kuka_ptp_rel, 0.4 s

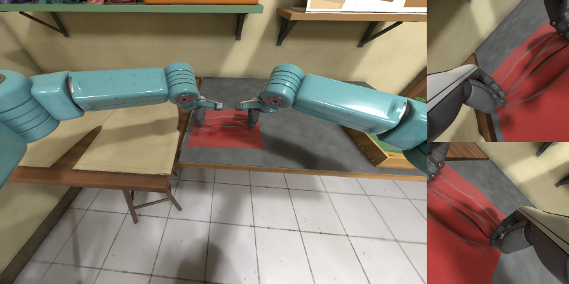R joints 109 28 -85 94 54 -79 68, 676 -103 15, 1 0 -100, 100 0 1, 0, tips 17 41 124, 21 54 125, 4 52 124. L joints 117 25 -96 93 58 -73 74, 676 83 14, 2 0 -100, -100 1 -2, 0, tips 16 -40 123, 21 -54 125, 5 -53 124. Torso joints 85. Base. Head 4 46. Camera 260 6 352, 69 5 -72, 7 -100 0

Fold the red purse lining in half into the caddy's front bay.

R: PTP_REL {A1 0.26, A2 -0.04, A3 0.28, A4 -0.09, A5 0.59, A6 -0.36, A7 -0.26}
L: PTP_REL {A1 0.41, A2 -0.32, A3 0.21, A4 -0.46, A5 0.87, A6 -0.65, A7 -0.72}
